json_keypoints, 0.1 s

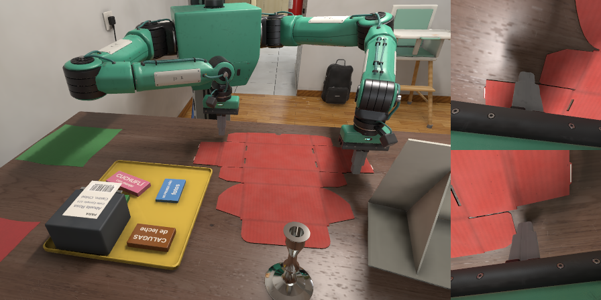R 419 -63 29, 0 -1 -100, -35 -94 1, 0. L 726 237 31, 0 0 -100, -34 -94 0, 0. Base. Camera 1264 -242 504, -82 18 -54, 23 97 -2
{"right": {"points": [419.5, -61.6, 148.6, 422.5, -53.3, 28.6, 415.5, -72.0, 28.7]}, "left": {"points": [726.1, 237.5, 151.3, 722.4, 227.8, 31.4, 729.3, 246.6, 31.3]}, "base": [0.0, 0.0, 0.000]}

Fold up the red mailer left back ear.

{"right": {"points": [418.0, -60.9, 130.8, 421.0, -52.5, 10.7, 414.0, -71.2, 10.9]}, "left": {"points": [726.2, 236.1, 133.5, 723.2, 226.2, 13.5, 730.2, 245.0, 13.5]}, "base": [0.1, 0.0, 0.000]}
